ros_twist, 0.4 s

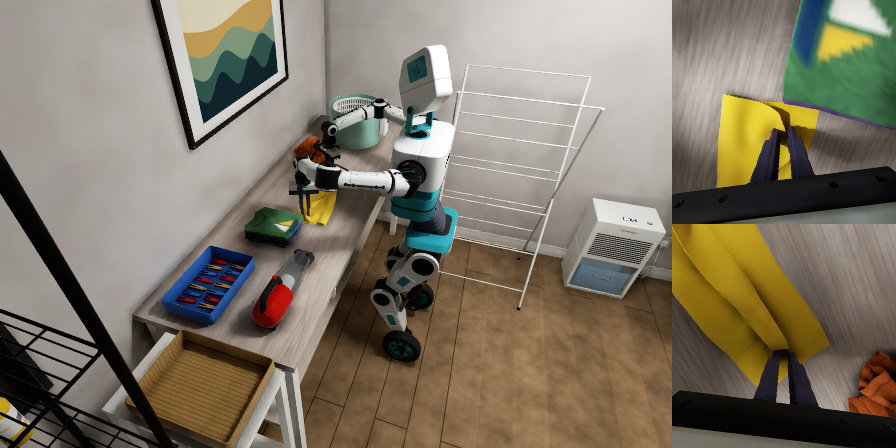R 511 -135 19, 0 0 -100, 82 -57 0, 14. L 494 208 19, 0 0 -100, 90 43 0, 14. Base. Camera -154 1512 1111, 28 -73 -62, -93 -36 0

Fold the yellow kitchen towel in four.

right_twist: {linear: {x: 0.057, y: -0.028, z: -0.001}, angular: {x: 0.00, y: 0.00, z: 0.00}}
right_gripper: {position: 0.014}
left_twist: {linear: {x: 0.036, y: 0.030, z: 0.001}, angular: {x: 0.03, y: -0.01, z: 0.00}}
left_gripper: {position: 0.014}
cmd_vel: {linear: {x: 0.000, y: 0.000}, angular: {z: 0.000}}
